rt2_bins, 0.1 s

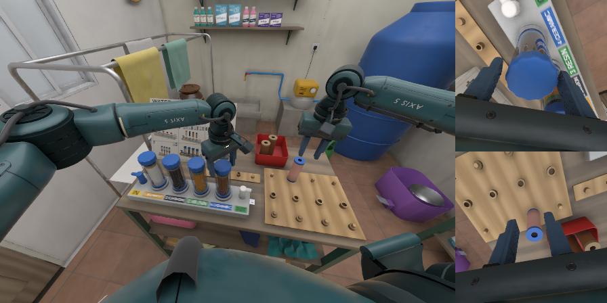R 391 -340 244, 0 1 -100, 49 87 1, 34. L 444 -77 186, 0 -1 -100, -42 91 0, 71. Base. Head -13 42. Camera 111 -19 561, 72 -16 -67, -22 -98 0

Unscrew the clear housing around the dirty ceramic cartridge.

0 128 128 128 128 128 128 176 128 128 128 128 128 91 90 128 128 128 128 128
